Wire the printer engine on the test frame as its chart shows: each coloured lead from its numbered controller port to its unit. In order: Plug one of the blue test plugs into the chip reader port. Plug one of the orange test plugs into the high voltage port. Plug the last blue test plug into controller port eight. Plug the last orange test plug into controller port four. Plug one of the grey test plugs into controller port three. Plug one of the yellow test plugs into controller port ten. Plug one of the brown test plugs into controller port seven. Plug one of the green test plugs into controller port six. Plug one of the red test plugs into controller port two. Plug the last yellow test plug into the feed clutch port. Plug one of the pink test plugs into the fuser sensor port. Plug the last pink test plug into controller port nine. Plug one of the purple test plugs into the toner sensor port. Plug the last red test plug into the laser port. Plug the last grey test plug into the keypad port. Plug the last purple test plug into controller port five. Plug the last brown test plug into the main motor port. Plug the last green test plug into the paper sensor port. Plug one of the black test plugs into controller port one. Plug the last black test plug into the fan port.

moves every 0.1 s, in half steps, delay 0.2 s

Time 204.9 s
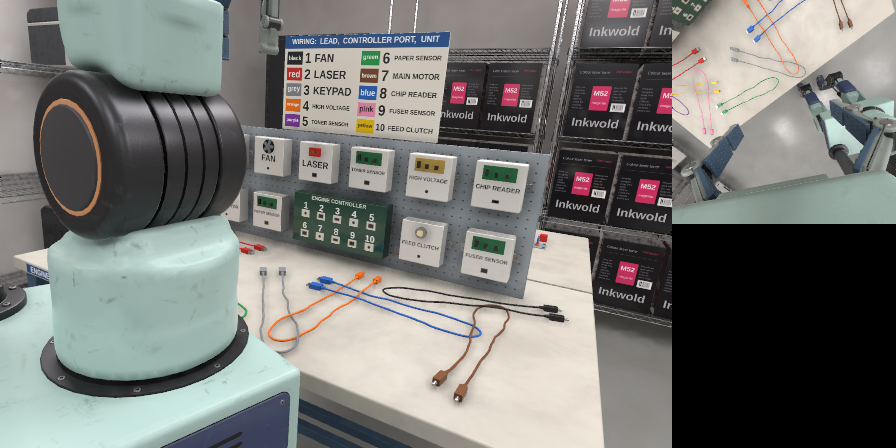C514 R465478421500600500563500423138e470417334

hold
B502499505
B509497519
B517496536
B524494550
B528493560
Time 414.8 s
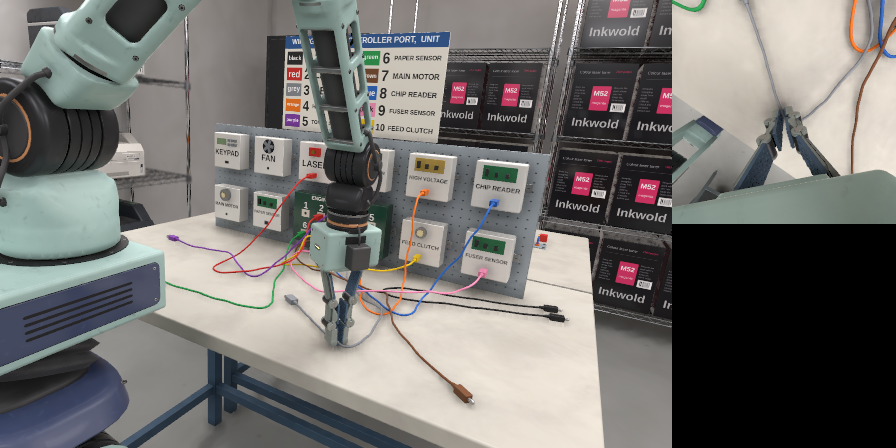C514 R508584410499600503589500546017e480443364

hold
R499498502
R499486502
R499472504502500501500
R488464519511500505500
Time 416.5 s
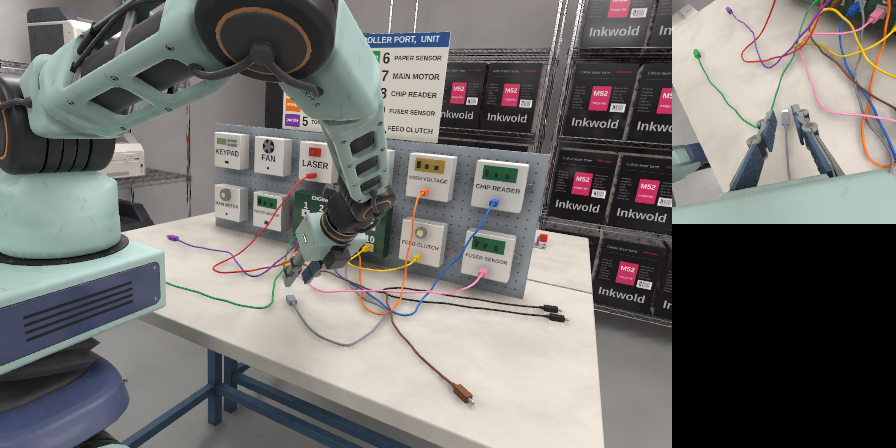C514 R488573444464571561586500551029e489479331

hold
hold
R499512498500508500500
R497524495500516500500
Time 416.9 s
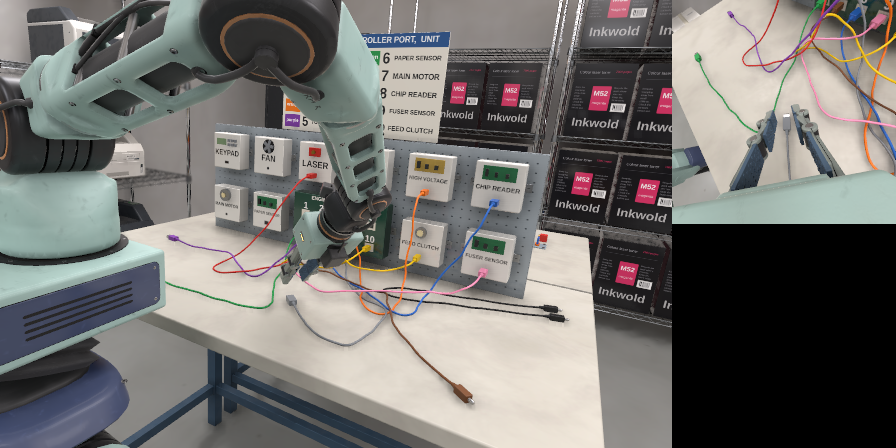C514 R488573445464571561586500551029e489479331

R496534493500520500500
R498538491500522500500
R497534495500514500500
R499526498
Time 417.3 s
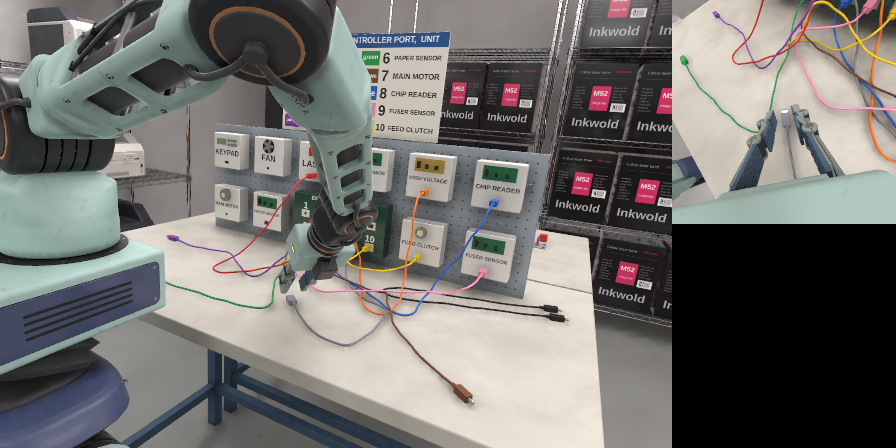C514 R487580444473571566593500538029e488479329

R500514500
hold
hold
R500500500500500500471
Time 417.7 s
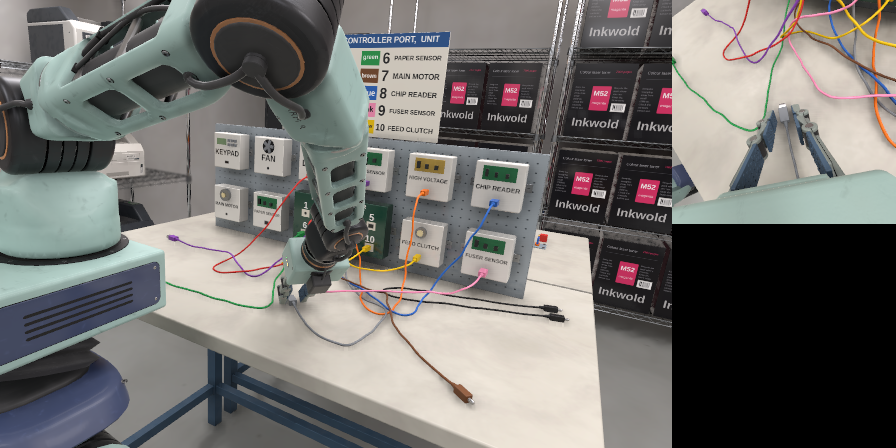C514 R487584444474571566593500536029e489481329

hold
hold
hold
hold
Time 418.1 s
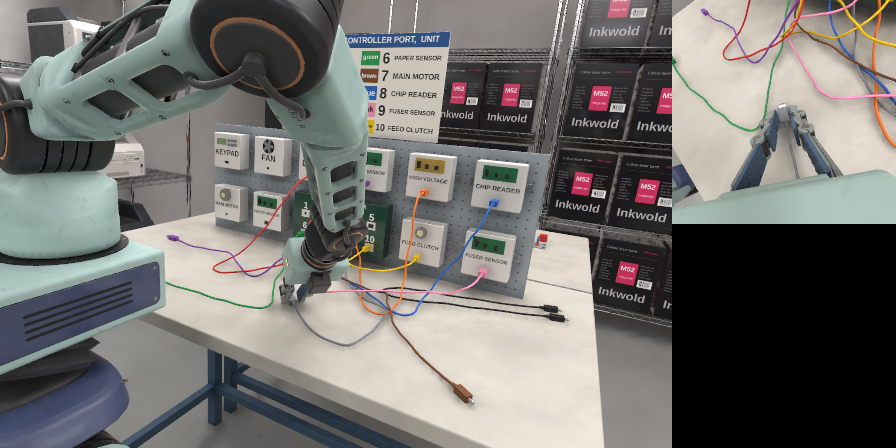C514 R487584444474571566593500536016e489481329

hold
R500498500
R494484505
R488468513498502499500
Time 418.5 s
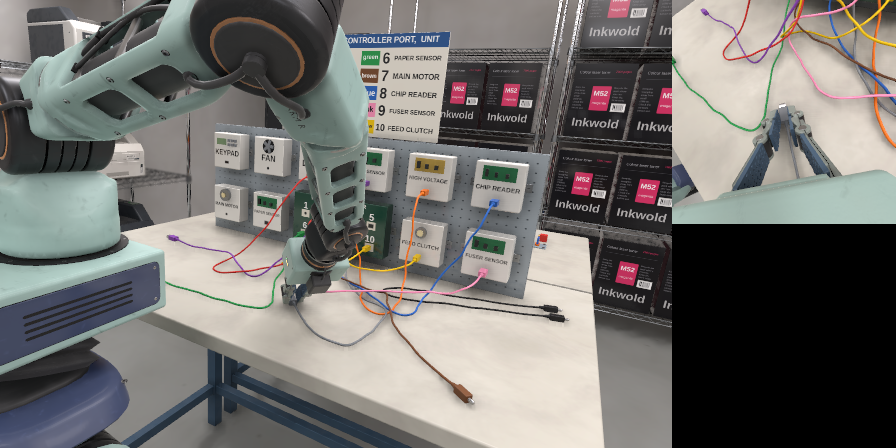C514 R487583444474571566593500536015e489481329

R478444525494504498500
R469426535488504497500
R457422546483510495500
R450428556479516494500
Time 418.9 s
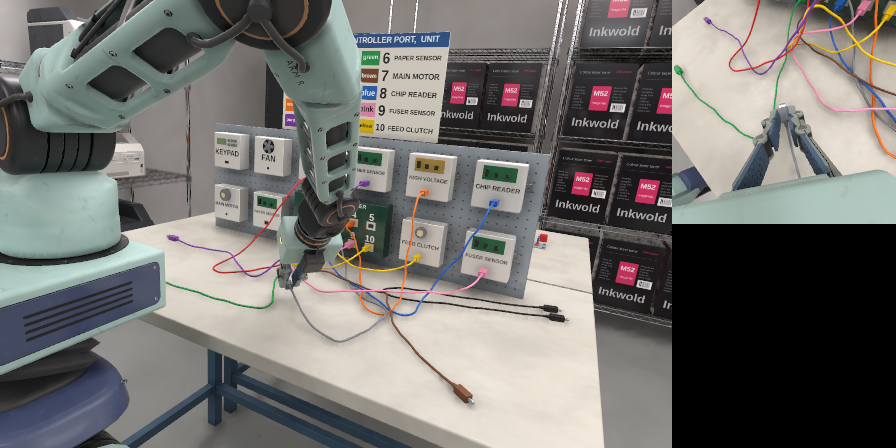C514 R483572449478574563594500534015e486465337

R442440564473520494500e424354649
R439456568471520494500e404376659
R435462573478522496500e396406645
R433466579488522499500e400438615
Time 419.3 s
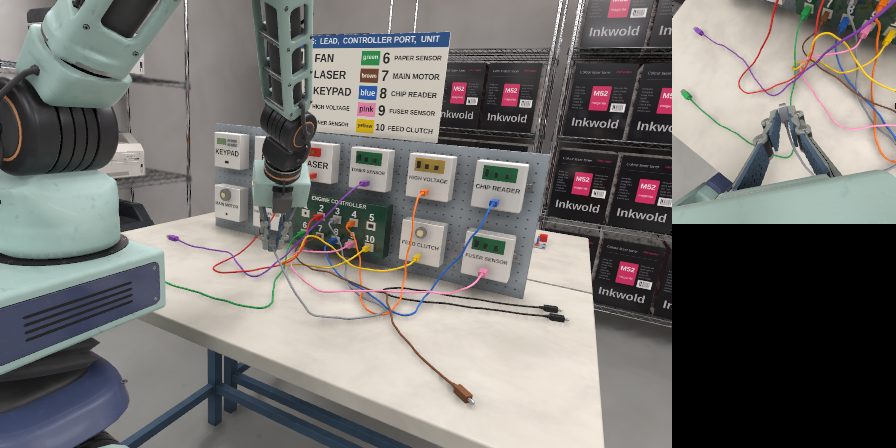C514 R470558462490587549598500520015e469433369

R432468578498522499500e412460587
R432470578506522500500
R443474567510518501500
R455480554510514501500
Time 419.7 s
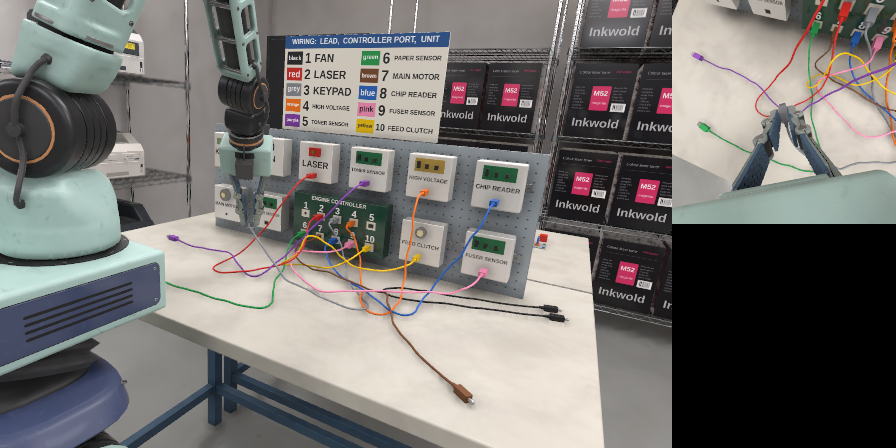C514 R455551480499588547600499502015e448422390

R462482545510512501500
R463484541508510500500
R470488533506510500500
R476490526506508500500
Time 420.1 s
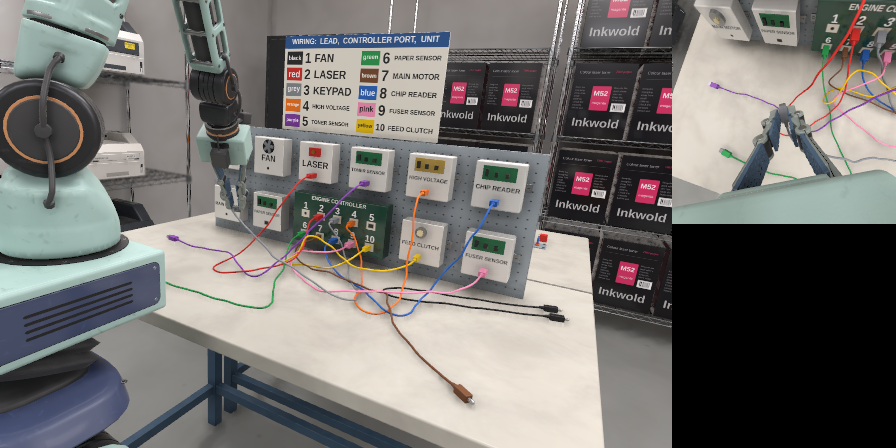C514 R446547491504585553600500492015e436420397

R478490525506506500500
R481490524504506499500
R478490525504506499500
R479490523504506499500
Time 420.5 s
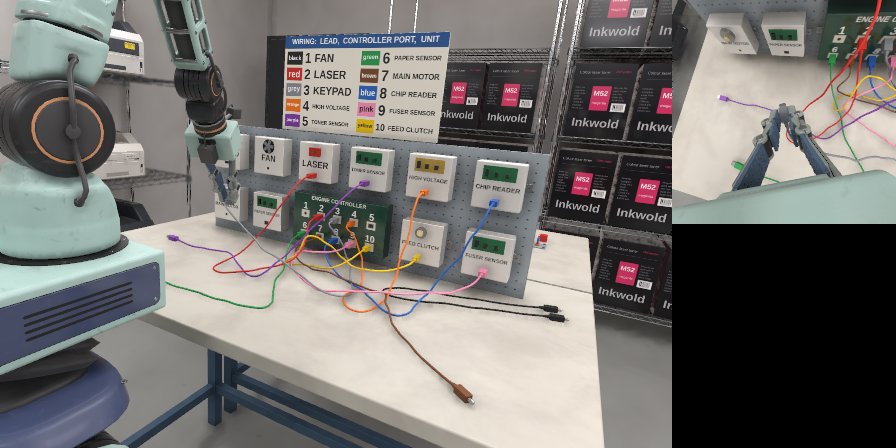C514 R441545496507583556599501487015e428420401

R479492523502508499500
R478490525502508499500
R478490527505506497500
R480490525505506497500
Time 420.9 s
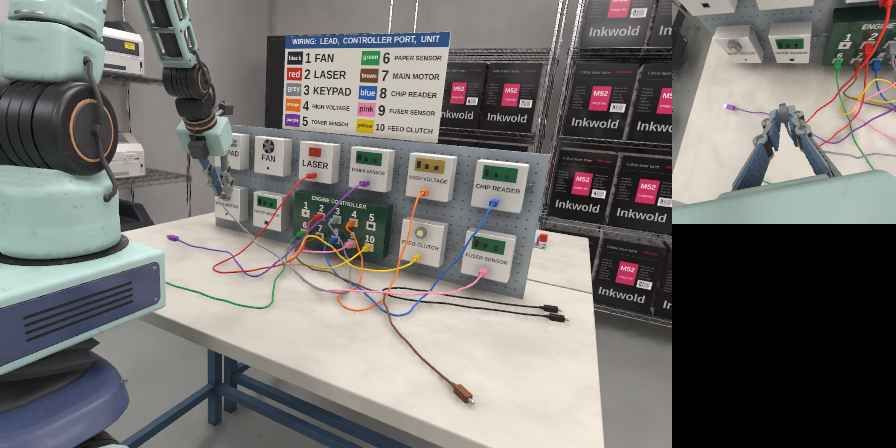C514 R436542502510581558598500482015e419420404

R478490525504508499500
R478490525504508499500
R477490529504508499500
R467486541505510497500
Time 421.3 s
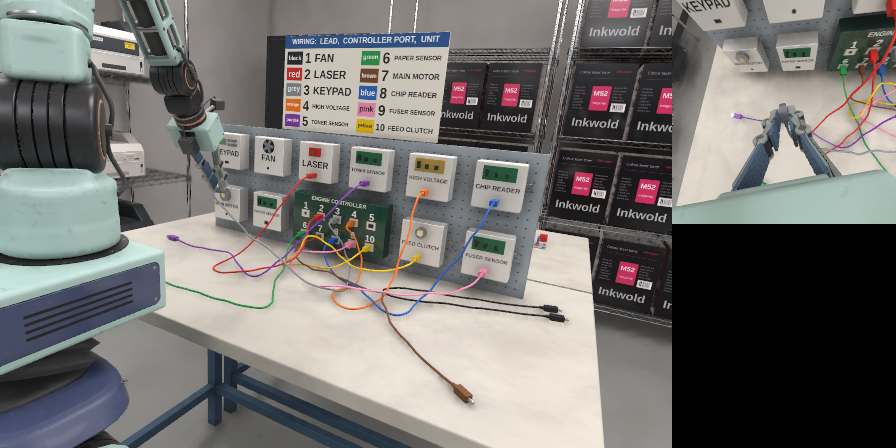C514 R432540507514579560597500476015e409421406

R456480552507514496500e414524517
R447476560509518496500e406532516
R441470574509522496500e393544523
R436470585507522496500e395554530
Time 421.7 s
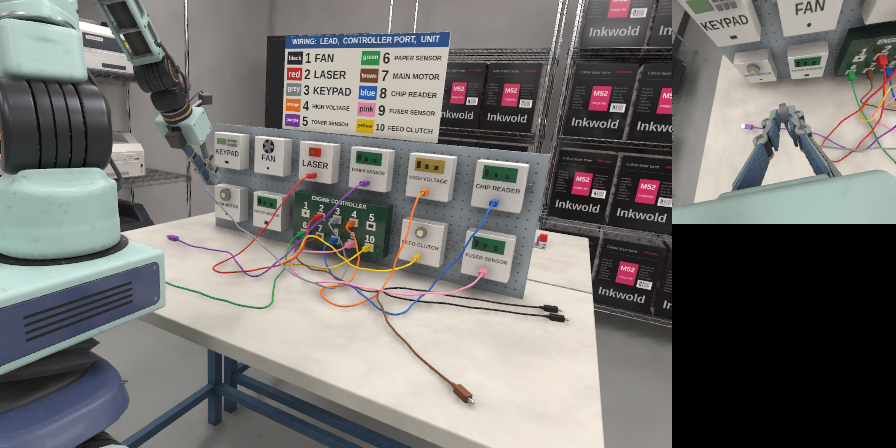C514 R423536517522576561594500467015e393426409

R444476594507520498500e412562543
R464484596507516498500
R497496591504510499500
R521504579
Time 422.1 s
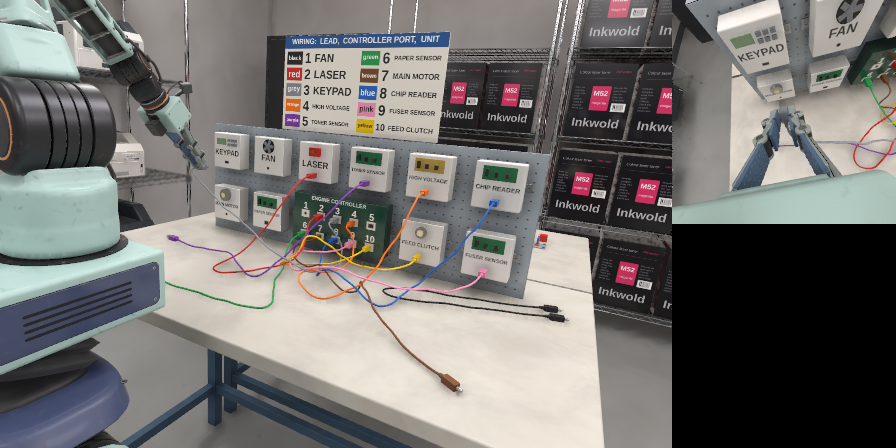C514 R411530537533573560588499452015e374439419

R527508558502500501500
R522506538
R511502518
R506500508
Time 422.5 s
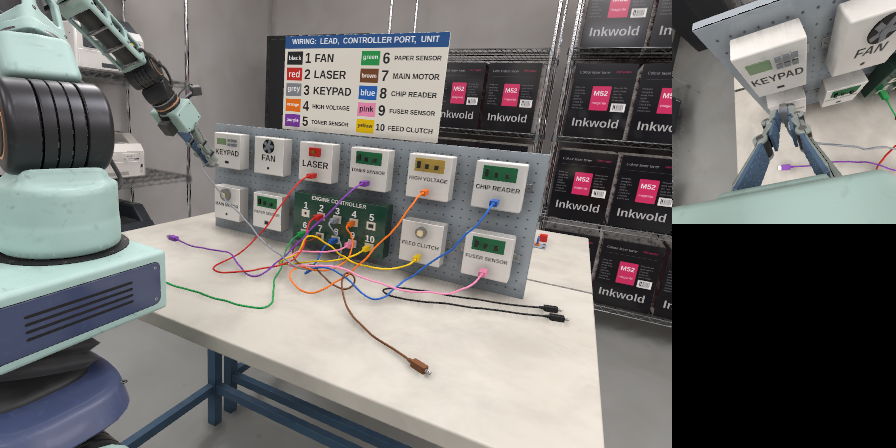C514 R415532551535572560587499451015e376445430

hold
hold
hold
hold
hold
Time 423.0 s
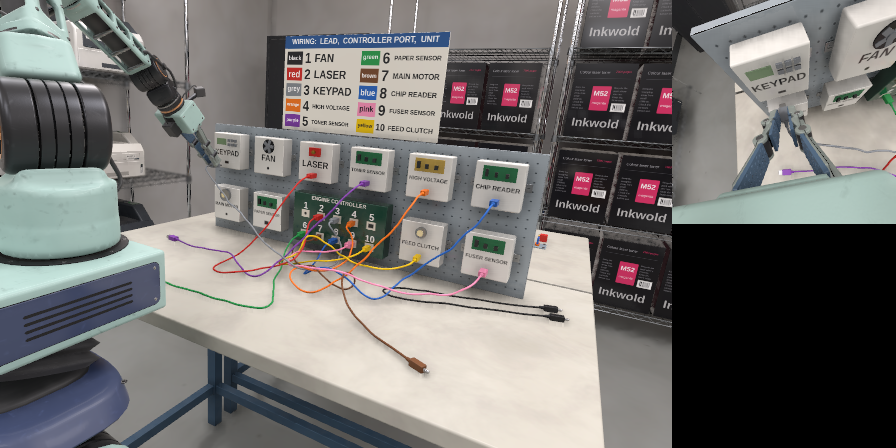C514 R416532552534572560587500451015e377445431

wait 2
R509494505505502497500
R518490509509502496500
R513494512509500498500
R509498513
R505500510
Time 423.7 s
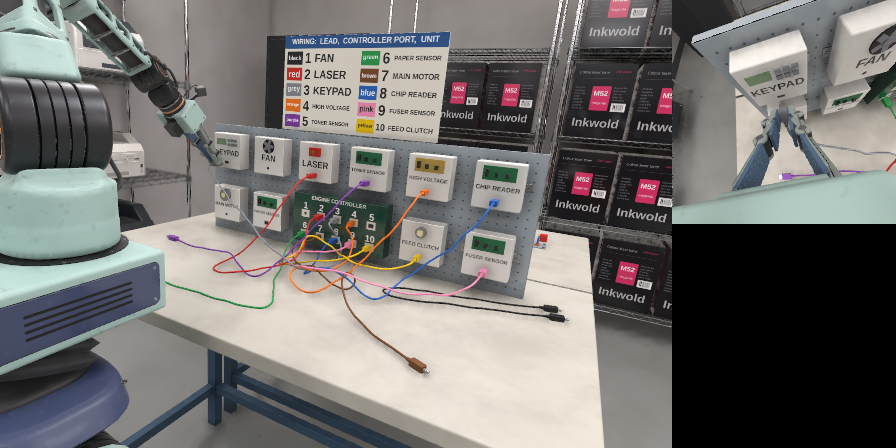C514 R418531553536569563587500450015e376446431

R505500510
R506500508
R505500510
R508500515
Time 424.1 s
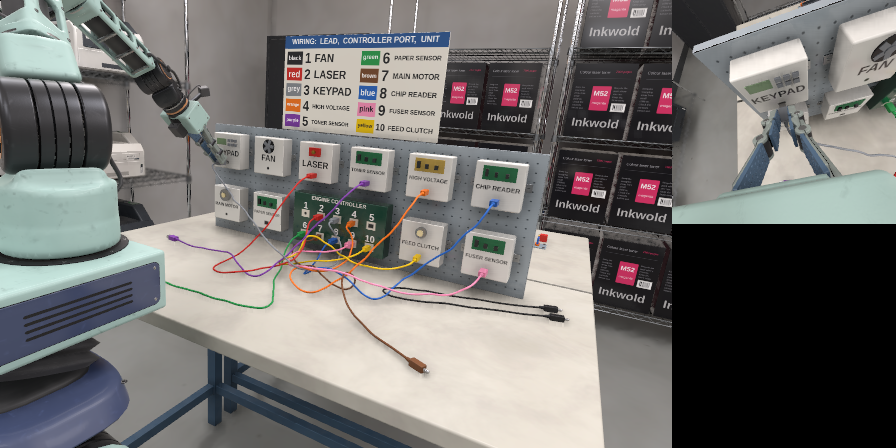C514 R420531555536568564587501450015e377447433

R511500518
R513500520
R513500520
hold
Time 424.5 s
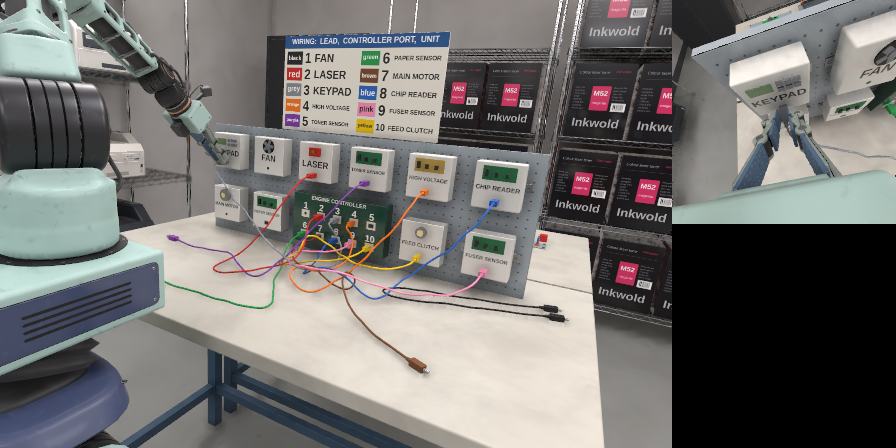C514 R420530557535569563587501450015e379447435

hold
R506500508
R503500503
R502500501
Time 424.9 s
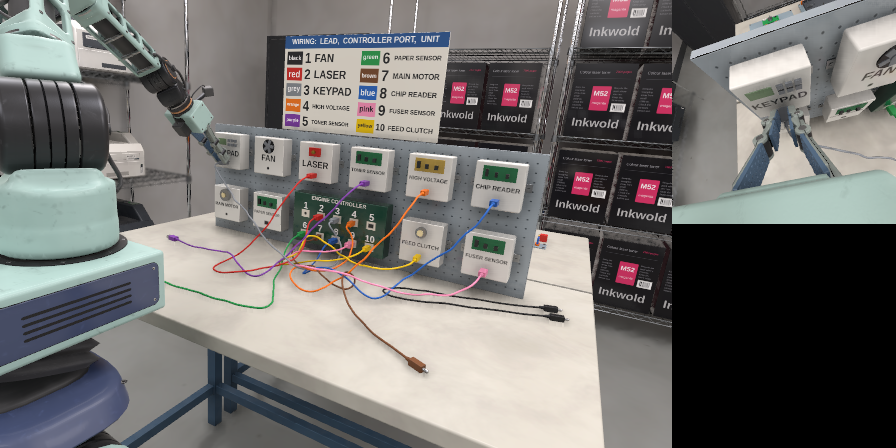C514 R421530558535569563587501450015e379447435

R501500498
hold
hold
hold
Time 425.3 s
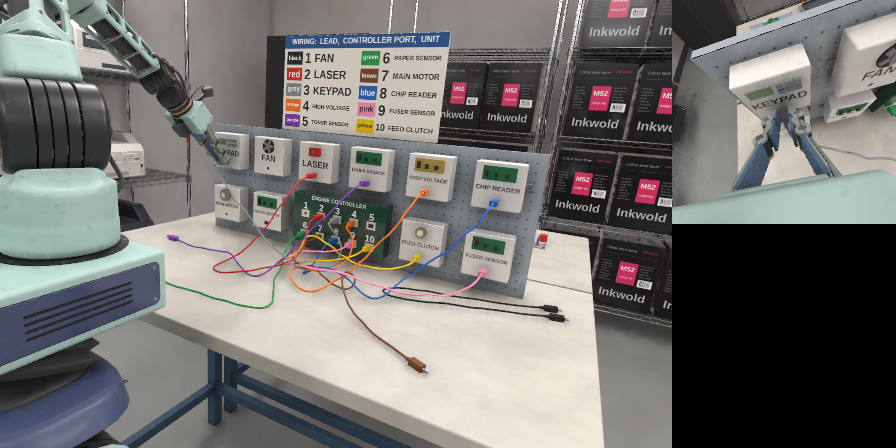C514 R421531557535568564587501451015e378447434

hold
R501498496
hold
hold
R501498496498502499514
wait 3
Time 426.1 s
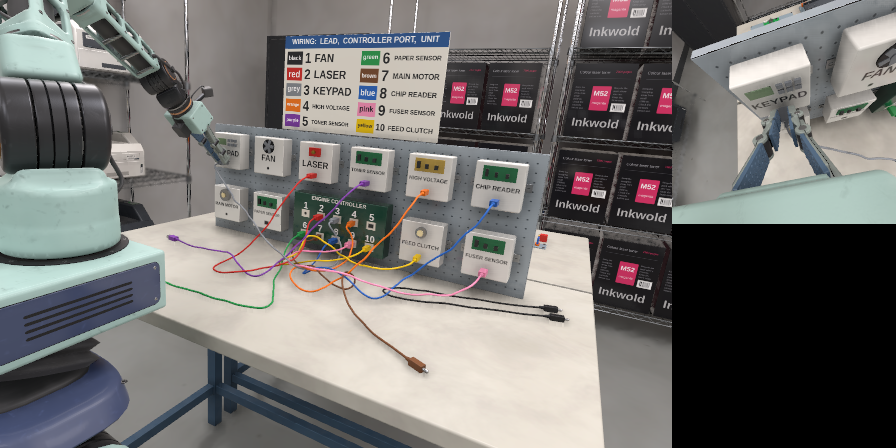C514 R421530557536569563587501450021e378447434

R495498494
R489490482
R476480460
R463472435500498500500
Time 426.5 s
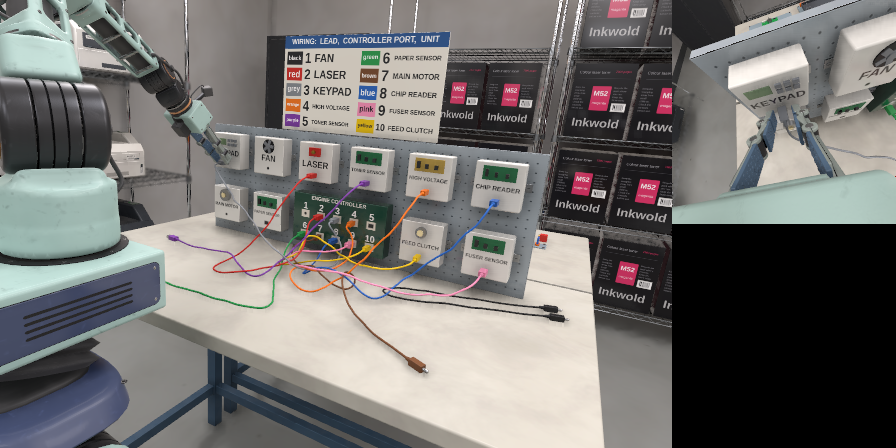C514 R420530556536569563587500450029e377446432

R453468420500488500500
R448470412500474500500
R447478410498458499500
R446486407498448499500
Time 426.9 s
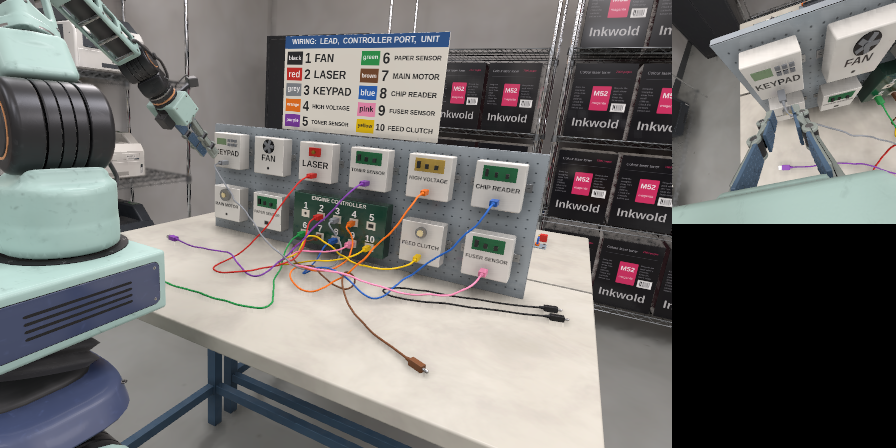C514 R411524541531568566590501456029e377435415

R449498418498450499500
R458514442496460501500
R466522459496466501500
R471522464498470499500
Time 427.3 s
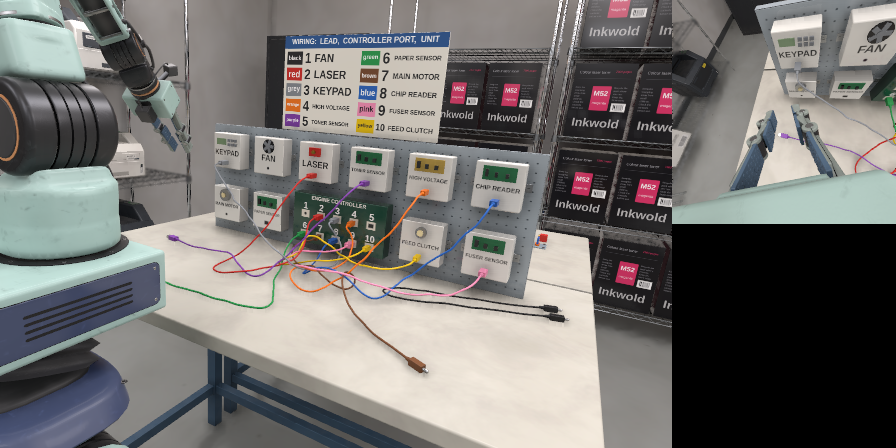C514 R401522523507569572600500490029e396422401

R477522471500472500500
R486524490500478500500
R495526503498482501500
R494528505498484501500
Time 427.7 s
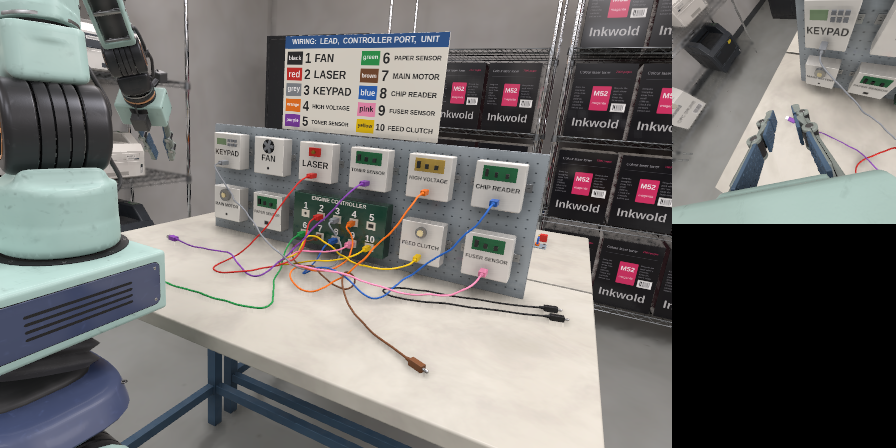C514 R396527516492569572599500511029e408420402

R498526508499484502500e522508531
R496530507499484502500e516510532
R496530505500484500500e518510532
R498530506500484500500e521512535
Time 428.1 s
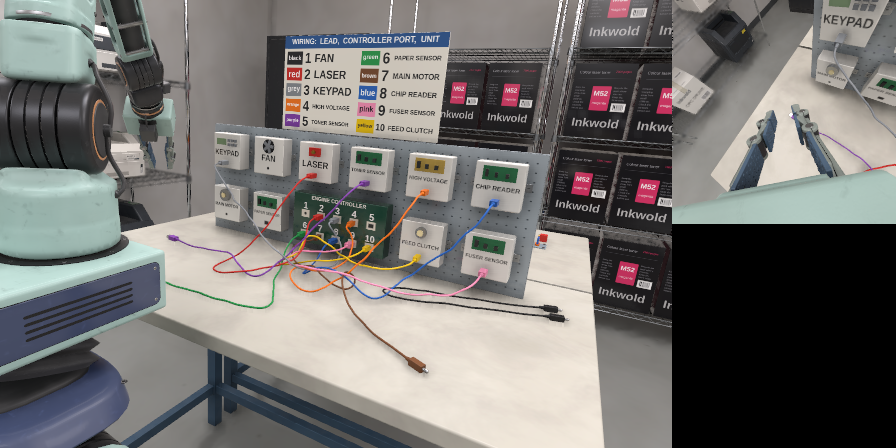C514 R395533518483569570597500524029e413422409

R500552521498470499500e537528567
R501582538498452499500e559554605
R506602545498442501500e569576622
R508602544499440502500e560590617
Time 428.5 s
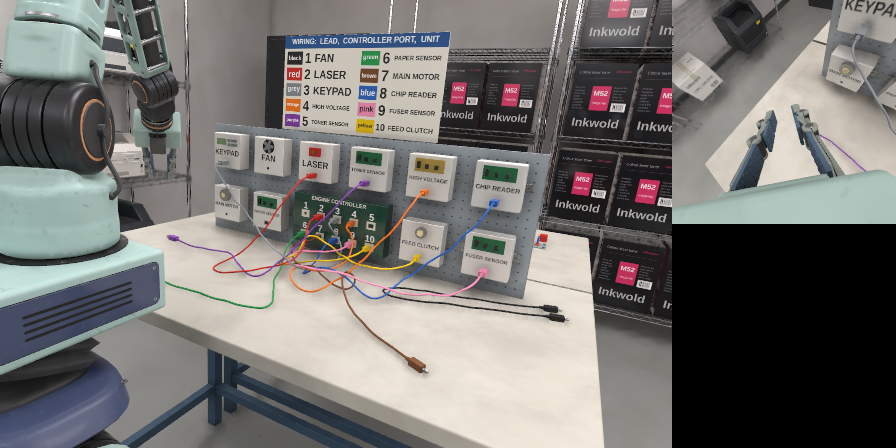C514 R395543522470570565591499542029e421428423

R507594540500448500500e543594602
R508586538500460500500
R506566531500474500500
R504544522
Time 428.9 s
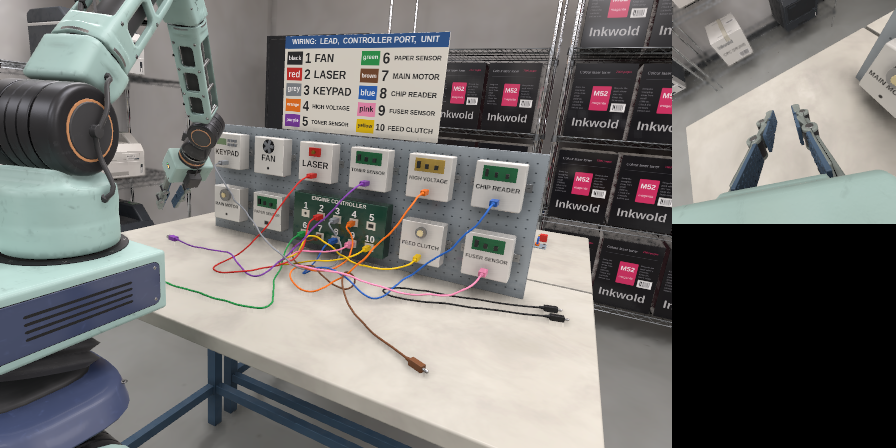C514 R396564531447571547566500575029e431448446

R502524513
R502512507
R501504504
hold
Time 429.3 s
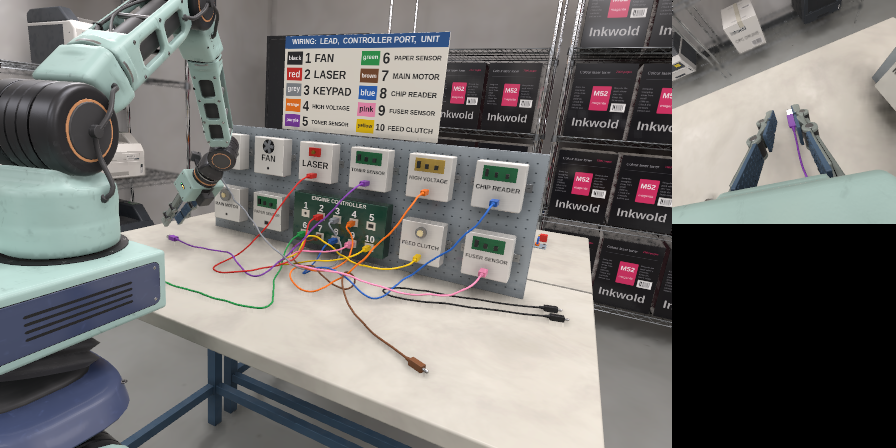C514 R397573535443571542560501580029e432455451

hold
hold
R502510501
R503522503
R505538504
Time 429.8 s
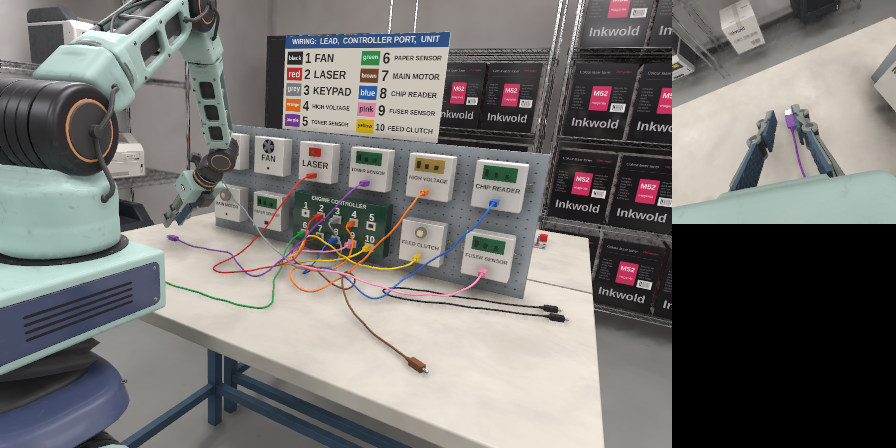C514 R397574536443571543560500580029e433456452

R505544504500502500500
R503536503
R501522502
R500508500
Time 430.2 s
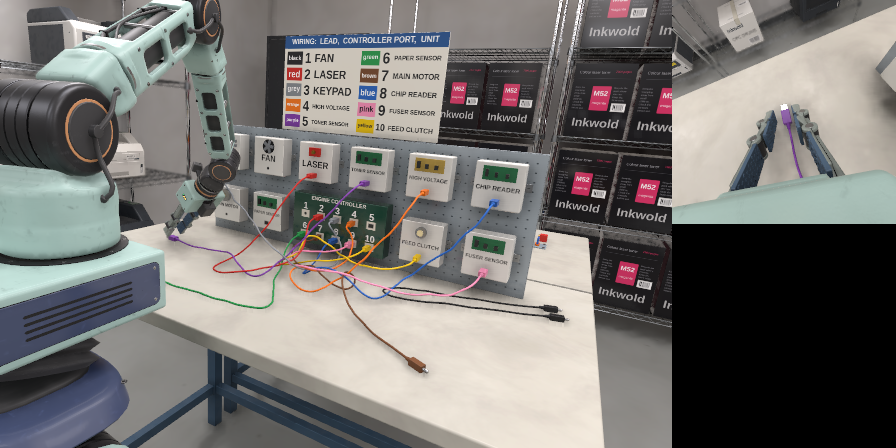C514 R398582537444571543561500579029e434462455

hold
R500500500
hold
hold
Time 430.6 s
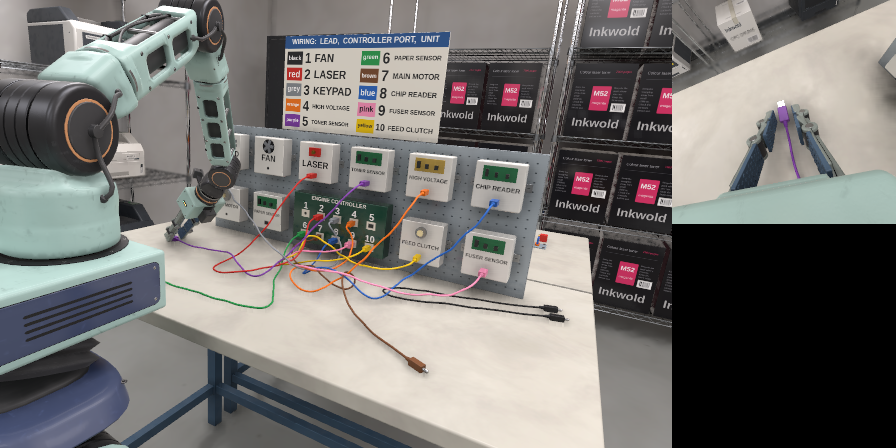C514 R398584537444571543561500579029e435463456

hold
R500500500500500500471
hold
hold
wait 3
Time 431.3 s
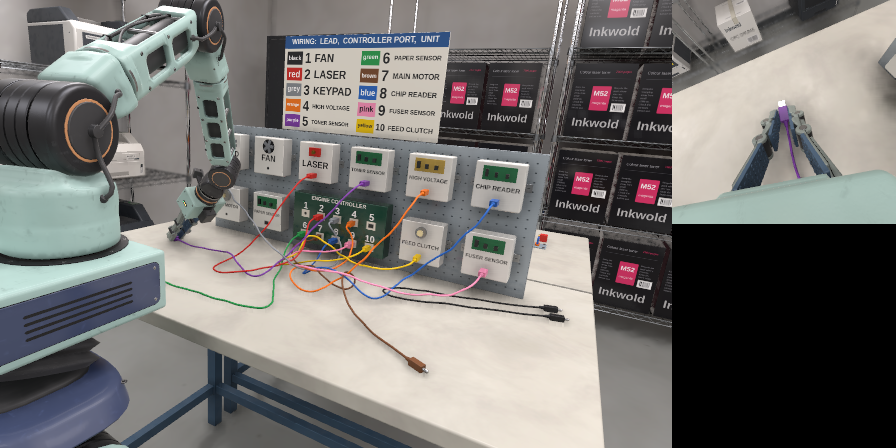C514 R398584537444571543561500579016e435463456

R503492497
R509478490
R520456483
R530434475500504500500
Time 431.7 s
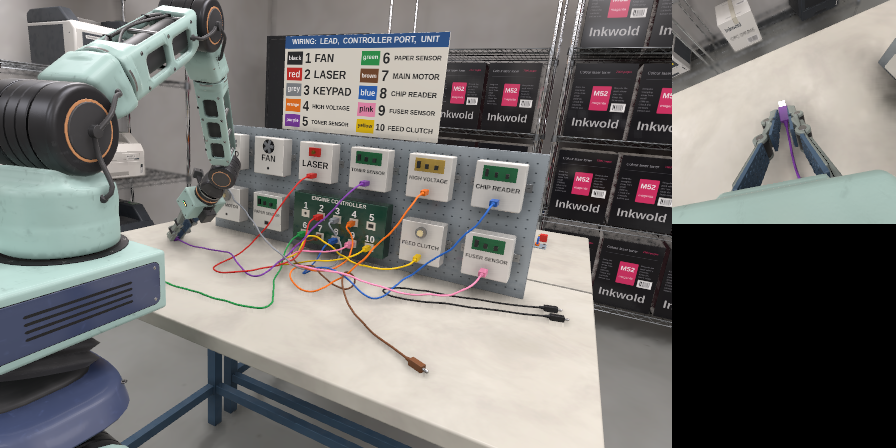C514 R399582536444571543561500579015e435461454

R542424462500510500500
R554428451500518500500
R567440442498524499500
R575460434498528499500
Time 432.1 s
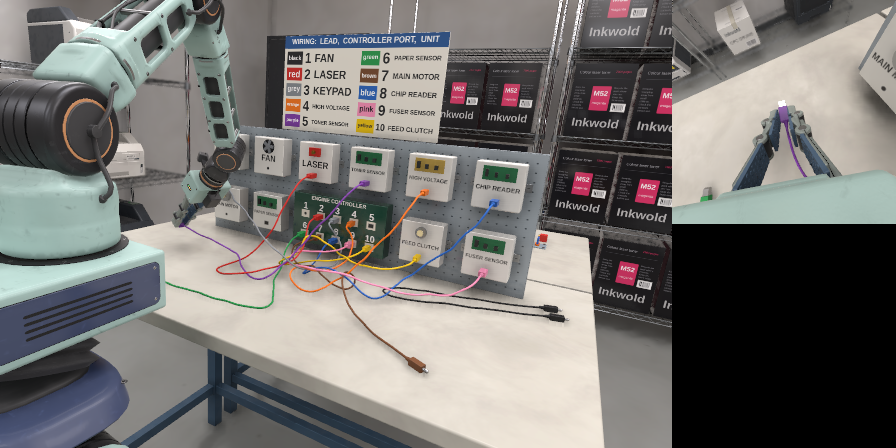C514 R406568529447570547566499575015e436446443

R579476429498530499500
R582488426496530499500
R584494426493530496500
R583496428489530495500
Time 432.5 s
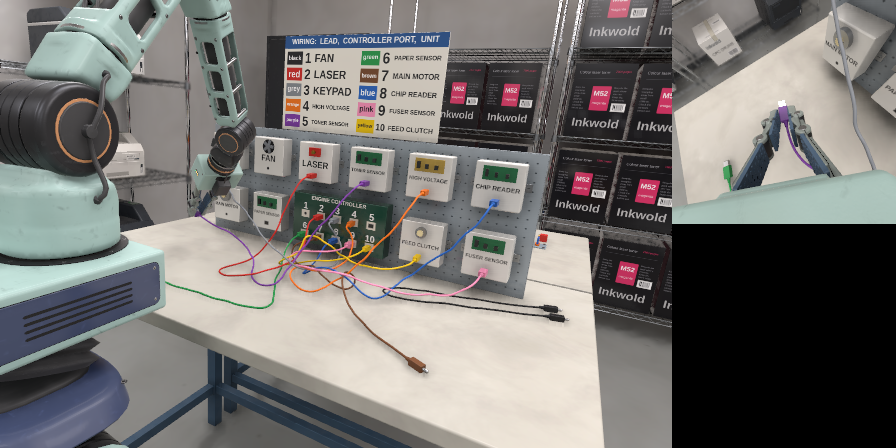C514 R423560515459571557581500559015e439435429

R581496428487530494500
R584496425483532493500
R582496426481532493500
R584496426483532495500
